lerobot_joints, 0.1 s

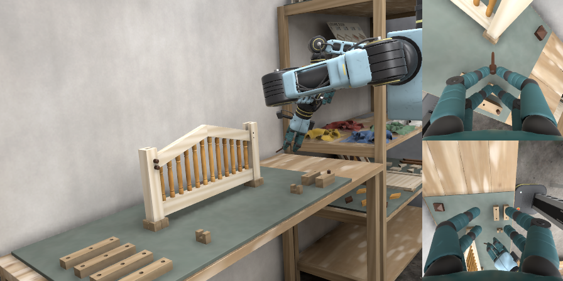R joints 90 42 -77 84 -91 104 41, 531 -226 317, -2 0 -100, -100 0 2, 40, tips 18 -28 131, 19 28 131, -19 28 131, -19 -28 130. L joints 80 16 -95 94 -128 78 31, 527 -8 171, 46 -2 -89, 54 -79 29, 8, tips 19 12 130, 19 -12 130, -19 -6 130, -19 5 130. Torso joints 754. Base. Camera -348 1189 485, 73 -66 -18, -68 -72 -8
{"right_j1.pos": 90.2, "right_j2.pos": 42.3, "right_j3.pos": -76.7, "right_j4.pos": 84.0, "right_j5.pos": -90.8, "right_j6.pos": 104.1, "right_j7.pos": 41.5, "right_grip.pos": 36, "right_thumb_x.pos": 18.5, "right_thumb_y.pos": -28.1, "right_thumb_z.pos": 130.9, "right_index_x.pos": 18.6, "right_index_y.pos": 28.4, "right_index_z.pos": 131.0, "right_middle_x.pos": -18.6, "right_middle_y.pos": 28.2, "right_middle_z.pos": 131.0, "right_ring_x.pos": -18.6, "right_ring_y.pos": -27.9, "right_ring_z.pos": 130.5, "left_j1.pos": 79.6, "left_j2.pos": 16.4, "left_j3.pos": -94.9, "left_j4.pos": 93.9, "left_j5.pos": -128.0, "left_j6.pos": 77.6, "left_j7.pos": 31.2, "left_grip.pos": 7, "left_thumb_x.pos": 18.5, "left_thumb_y.pos": 12.4, "left_thumb_z.pos": 130.3, "left_index_x.pos": 18.6, "left_index_y.pos": -11.7, "left_index_z.pos": 130.4, "left_middle_x.pos": -18.6, "left_middle_y.pos": -6.1, "left_middle_z.pos": 130.1, "left_ring_x.pos": -18.6, "left_ring_y.pos": 5.4, "left_ring_z.pos": 130.4, "t1.pos": 754.2, "forward.pos": 0.0, "left.pos": 0.0, "turn_left.pos": 0.0}

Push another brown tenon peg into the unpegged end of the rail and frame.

{"right_j1.pos": 90.2, "right_j2.pos": 42.3, "right_j3.pos": -76.7, "right_j4.pos": 84.0, "right_j5.pos": -90.8, "right_j6.pos": 104.1, "right_j7.pos": 41.5, "right_grip.pos": 36, "right_thumb_x.pos": 18.5, "right_thumb_y.pos": -28.2, "right_thumb_z.pos": 130.8, "right_index_x.pos": 18.6, "right_index_y.pos": 28.3, "right_index_z.pos": 130.9, "right_middle_x.pos": -18.6, "right_middle_y.pos": 28.2, "right_middle_z.pos": 131.0, "right_ring_x.pos": -18.6, "right_ring_y.pos": -27.6, "right_ring_z.pos": 130.4, "left_j1.pos": 81.9, "left_j2.pos": 17.2, "left_j3.pos": -98.8, "left_j4.pos": 96.2, "left_j5.pos": -133.6, "left_j6.pos": 77.3, "left_j7.pos": 27.2, "left_grip.pos": 0, "left_thumb_x.pos": 18.5, "left_thumb_y.pos": 5.5, "left_thumb_z.pos": 127.6, "left_index_x.pos": 18.6, "left_index_y.pos": -0.3, "left_index_z.pos": 125.8, "left_middle_x.pos": -18.6, "left_middle_y.pos": 4.7, "left_middle_z.pos": 125.1, "left_ring_x.pos": -18.6, "left_ring_y.pos": -5.4, "left_ring_z.pos": 125.1, "t1.pos": 754.2, "forward.pos": 0.1, "left.pos": 0.2, "turn_left.pos": 0.0}
